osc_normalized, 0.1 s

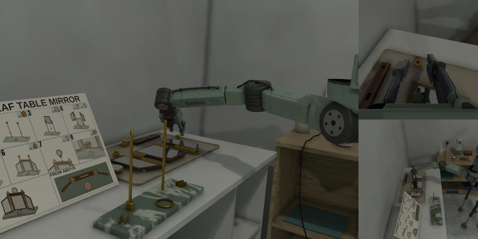R 941 -302 58, 19 -74 -65, -97 -26 0, 42. Base. Camera 122 1010 428, 51 -83 -21, -84 -53 5

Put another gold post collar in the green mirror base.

[0.009, -0.025, -0.032, 0.000, 0.000, 0.000, 0.31, 0.000, 0.000, 0.000]
